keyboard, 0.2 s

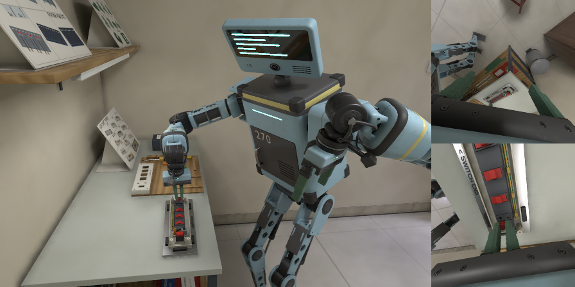R -143 643 1070, 5 99 13, -99 7 -13, 11. L 242 352 638, -17 97 19, -74 0 -67, 110. Base. Camera 715, 1 35 94, 100 -2 0

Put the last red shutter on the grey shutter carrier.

R> f8 s2 x11
